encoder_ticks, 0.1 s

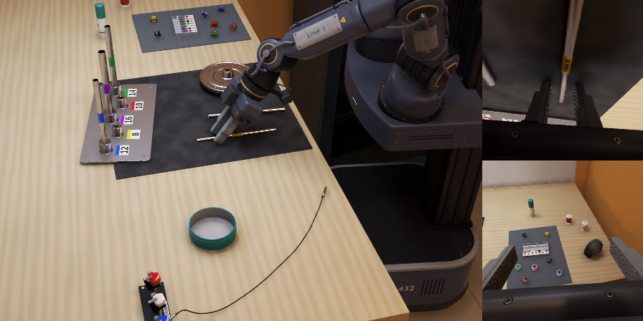R joints 35 -45 17 121 26 35 136, 355 -292 330, 91 -6 -40, -1 -99 12, 110. L joints 35 26 32 109 -78 29 57, 547 313 16, 57 8 -82, -15 99 0, 25. Torso joints 370. Camera 599 1550 945, -6 -77 -63, -100 8 0
2451,1539,2238,3419,2349,2441,3594,110,2448,2339,2416,3284,1164,2372,2695,25,370

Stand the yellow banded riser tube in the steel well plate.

2451,1539,2238,3419,2349,2441,3594,110,2448,2340,2416,3283,1165,2373,2694,2,370
